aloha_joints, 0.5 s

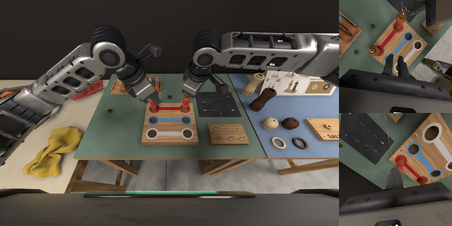R joints 88 32 -92 112 73 -88 -155, 437 -95 155, 25 -5 -97, -79 56 -23, 0. L joints 59 33 -56 123 69 -94 15, 386 48 184, 18 -34 -92, -88 -47 0, 14. Torso joints 475. Base. Head 0 55. Camera 112 0 487, 57 0 -82, 0 -100 0
[1.027, 0.578, -0.976, 2.145, 1.201, -1.643, 0.264, 0.13, 1.536, 0.561, -1.603, 1.946, 1.267, -1.536, -2.712, 0.00, 0.475, 0.000, 0.000, 0.000, 0.001, 0.959]

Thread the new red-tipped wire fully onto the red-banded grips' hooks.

[1.025, 0.552, -0.988, 2.133, 1.176, -1.626, 0.264, 0.13, 1.501, 0.472, -1.544, 1.842, 1.352, -1.657, -2.055, 0.00, 0.475, 0.000, 0.000, 0.000, 0.000, 0.958]
